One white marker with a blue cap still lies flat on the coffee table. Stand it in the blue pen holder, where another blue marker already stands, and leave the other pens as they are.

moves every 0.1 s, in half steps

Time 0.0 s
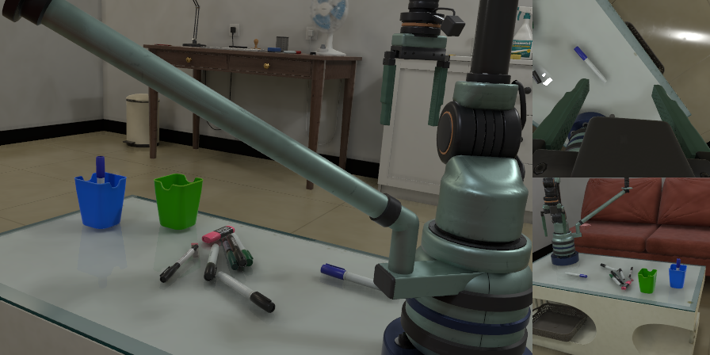C514 R563532479500600501596500527080

hold
R496506498500498500500
R491518496500494500490
R479536493498486499500
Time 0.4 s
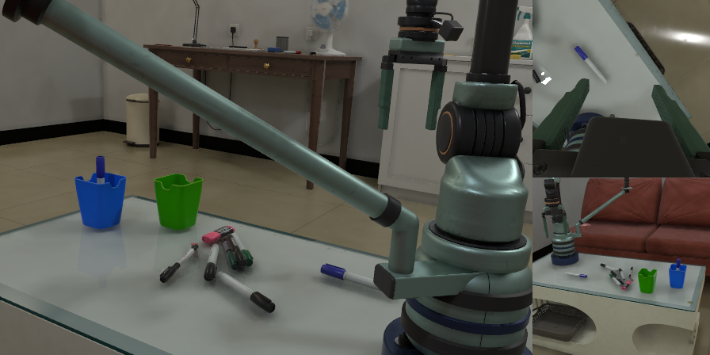C514 R561535479500600500595500530071

R466558487496476500479
R455576482496468500500
R444592478494460499490
R440600478494456499500
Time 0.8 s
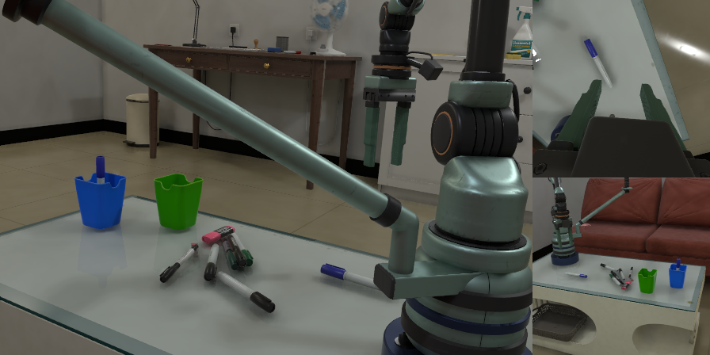C514 R552549475500600497587501550049

R440604478494456499490
R444606478494458499500
R448606479494458499495
R455600482496464500500
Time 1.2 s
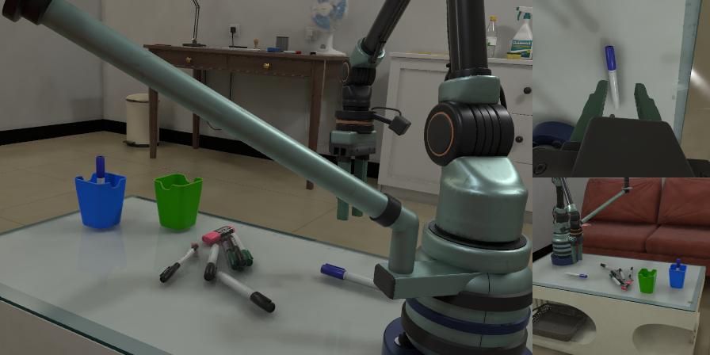C514 R539575469503600491564505577034

R464588486497472501500
R475566491497480501500
R486544496500488500500
R494524499500494500500
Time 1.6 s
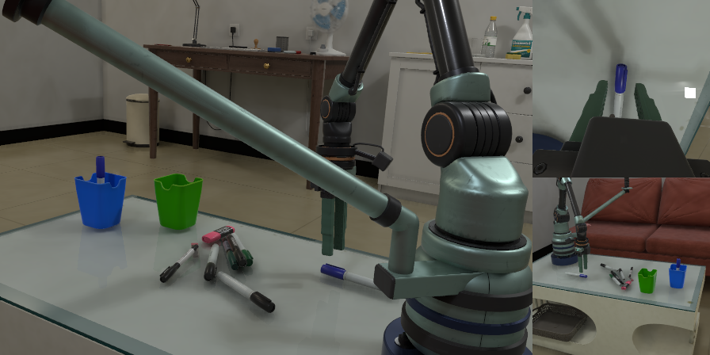C514 R534588467504599490554506584034

R498508499500498500497
R500500500500500500497
R502500501502500501497
hold
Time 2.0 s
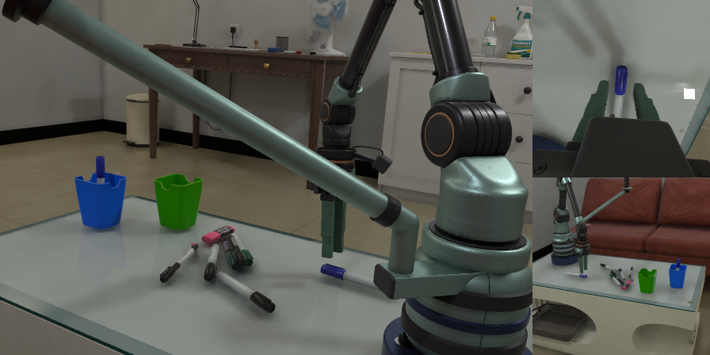C514 R534588467504599491553506584031

R500500500500500500500
hold
hold
R500502500
R500510500
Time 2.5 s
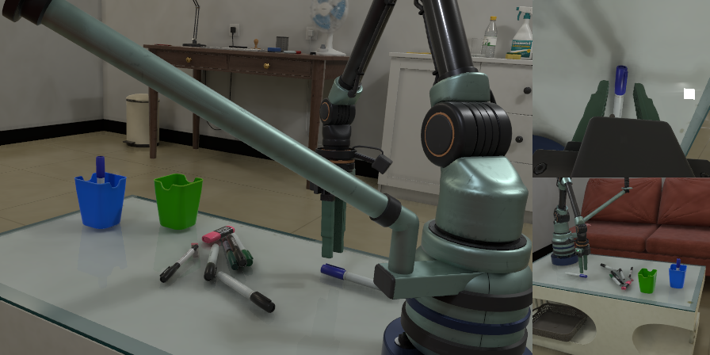C514 R534588467504599490553506584031

R501518498
R502530496500498500500
R502536495
R502530496
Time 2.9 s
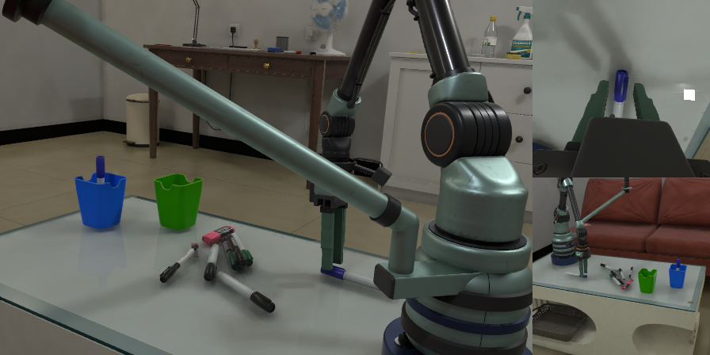C514 R534594467504599490553506585031

R501518498
R500508500
hold
hold
R500500500500500500469
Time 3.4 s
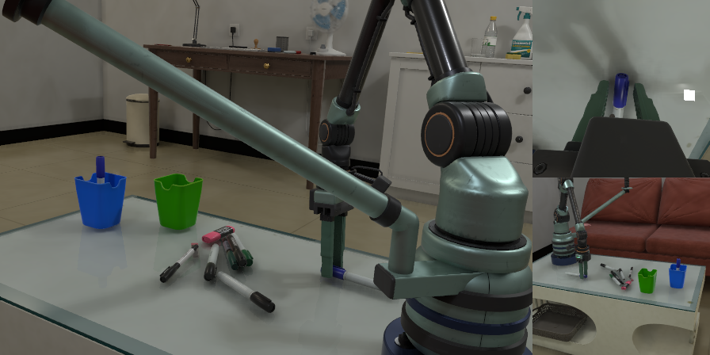C514 R534597467504599490553506585031

hold
hold
hold
hold
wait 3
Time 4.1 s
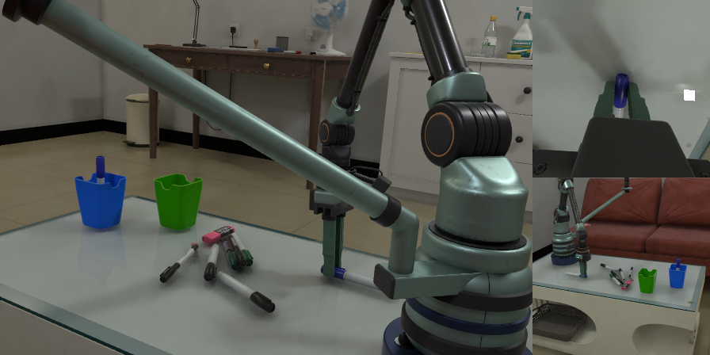C514 R534597467504599490553506585016

R496490500
R489478504500498500500
R476460509504494502500
R460444515505492502500
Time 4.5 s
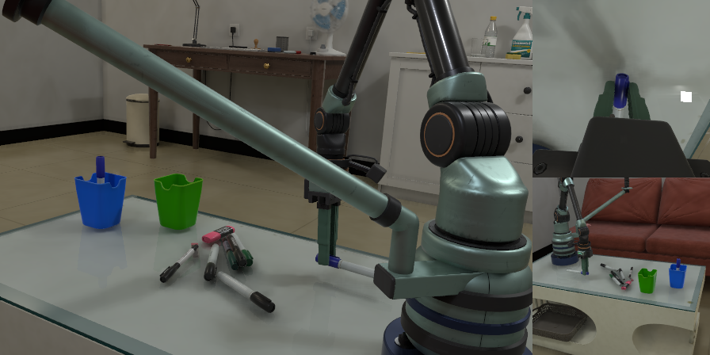C514 R530590468504600492550505586016

R439428525511490505500
R421420535515488506500
R408424540519488511500
R395428543526490516500
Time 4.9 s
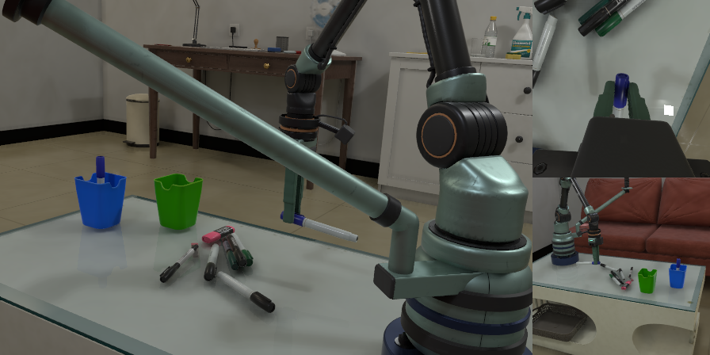C514 R512574475497600504543497590016

R388434545530492522500
R385436547533496525500
R380440548535500531500
R376440548536502538500
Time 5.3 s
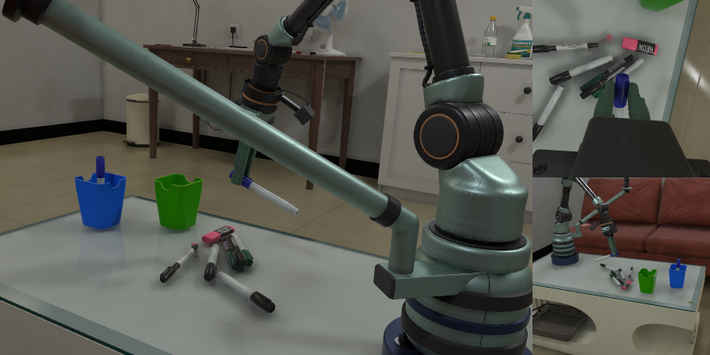C514 R488560486477593528543484589016

R374442547538504543500
R372444548536504547500
R374448547536506553500
R374448547536506557500
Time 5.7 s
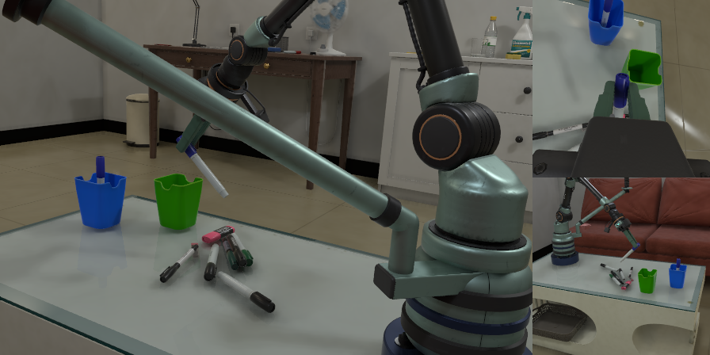C514 R461548496449569551553479582016

R380452543533504558500
R386456541531504559500
R391464539529502563500
R396470537527500562500
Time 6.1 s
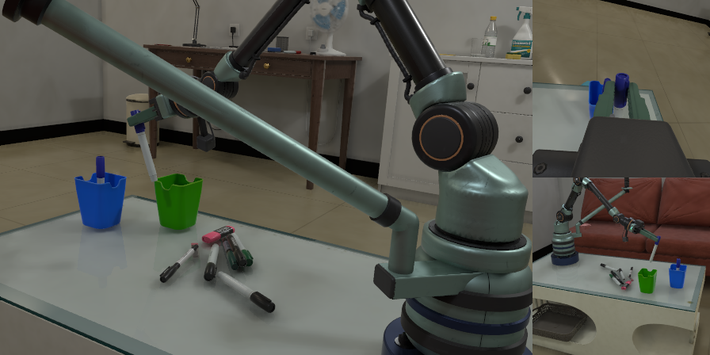C514 R437539505428529563562488577016

R412480531523500556500
R430488524518498547500
R453496517511498533500
R472502509508498521500
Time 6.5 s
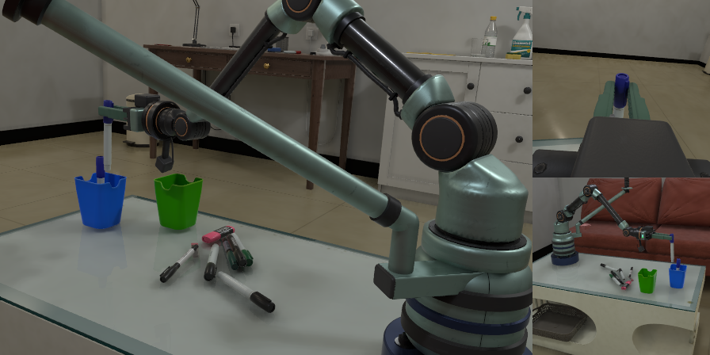C514 R423536509423499563563498577016

R488504503
R497504501501500503500
hold
hold
R500512500
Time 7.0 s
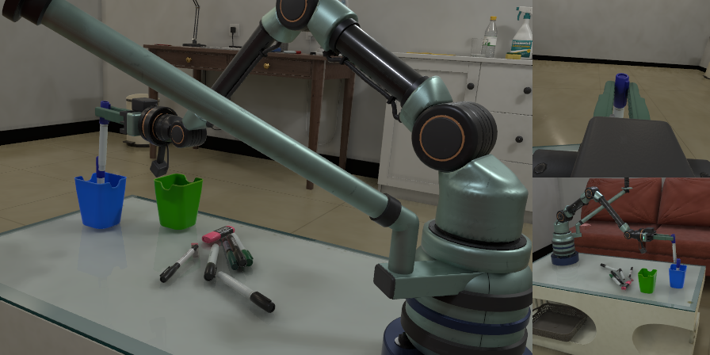C514 R422537509423496563563499578016

R499530497498500499500
R497552497
R496570498498500499500
R496582500
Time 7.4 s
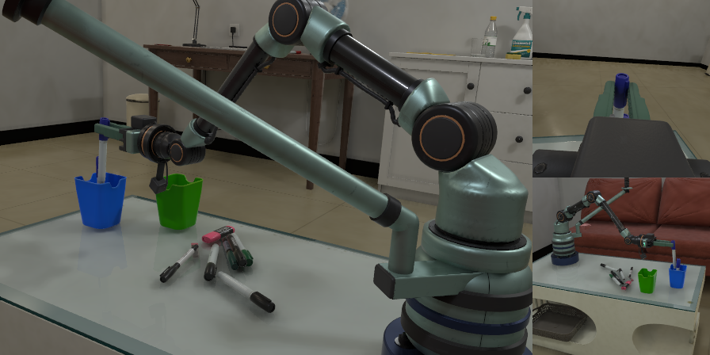C514 R422547509422497563563500578016

R497584501
R497574501
R499558502
R499538502498500499500
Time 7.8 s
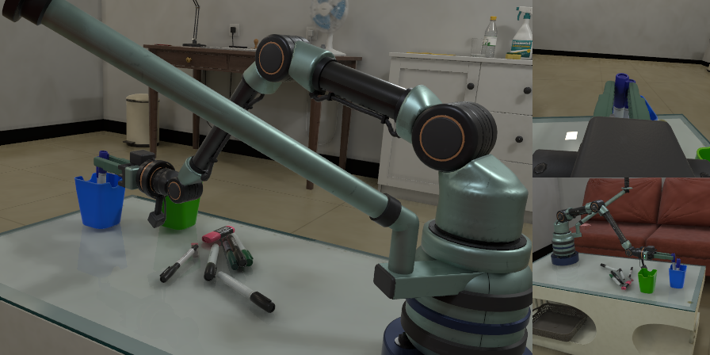C514 R421563509422497563563500578016

R499522502
hold
R500502500
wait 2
R500500500500500500510
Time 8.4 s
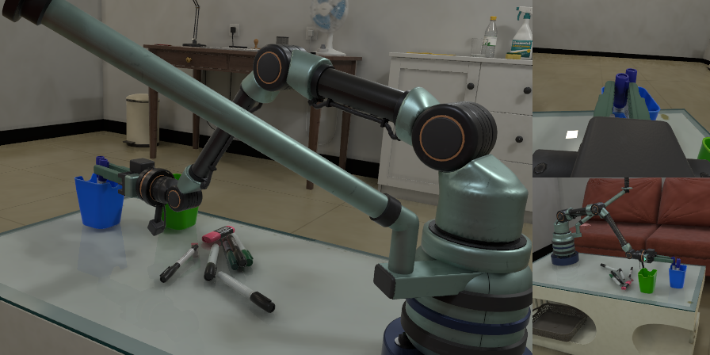C514 R421566509422498563563500578016

hold
hold
hold
R503498497
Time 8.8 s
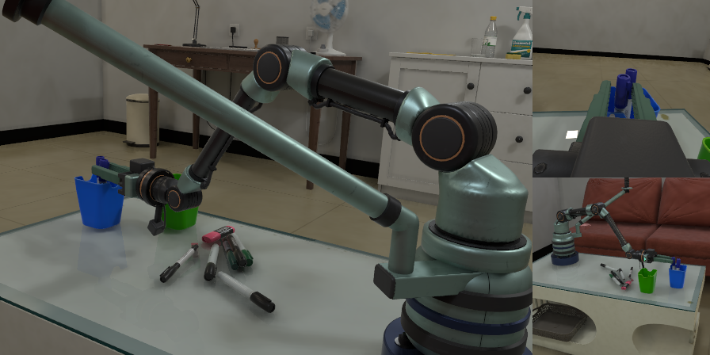C514 R421566509422498563563500578026

R510494491
R521486483500500500504
R531478474
R541462468500500500513
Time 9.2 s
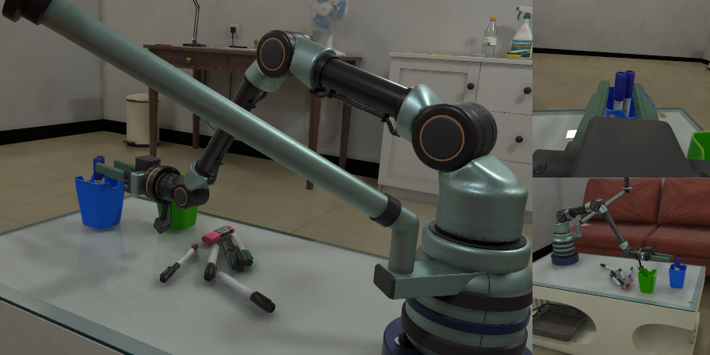C514 R425563506422498563563500578030

R545448463
R541446468502500501507
R528458475
R517472486
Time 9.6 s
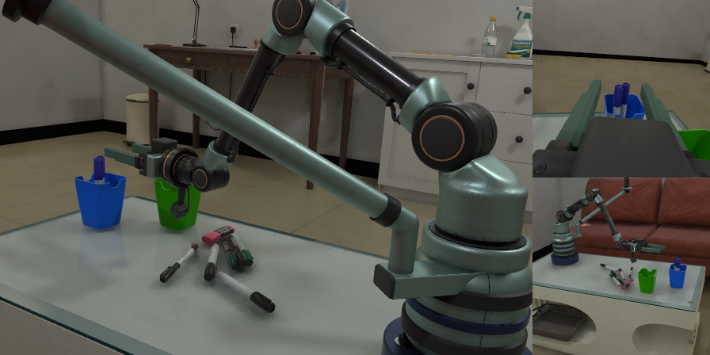C514 R433554500422498563563500578050

R507488494
hold
R500500500
hold
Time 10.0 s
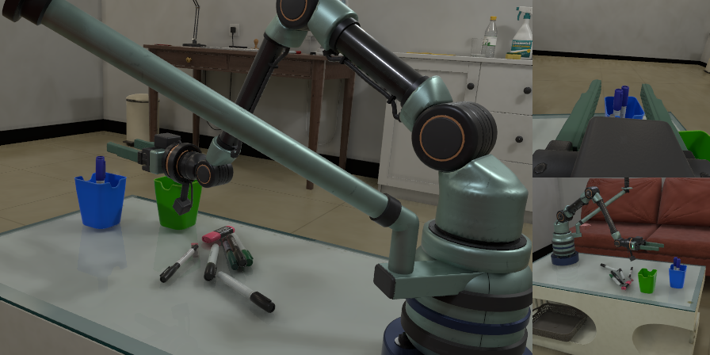C514 R435551498422497563563500578050

hold
hold
hold
hold
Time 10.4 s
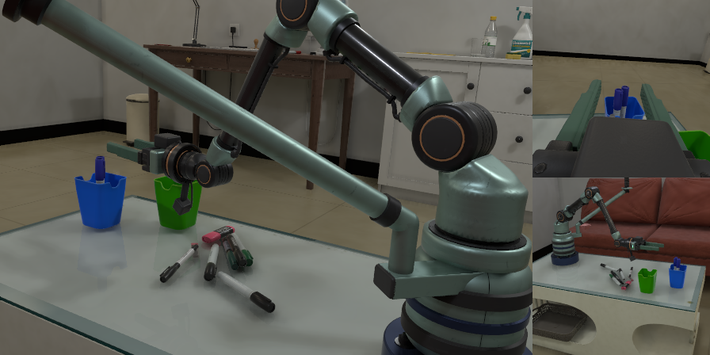C514 R435551498422497563563500578050

hold
hold
hold
hold
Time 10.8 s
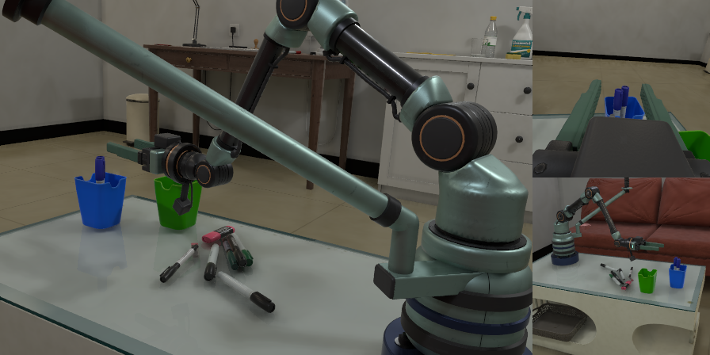C514 R435551498422497563563500578050

hold
hold
hold
hold
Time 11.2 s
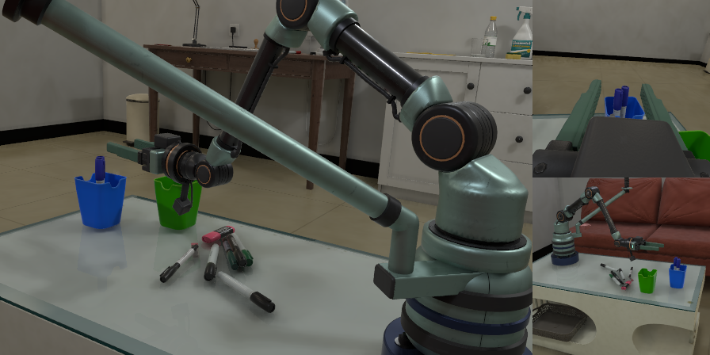C514 R435551498422497563563500578050

done
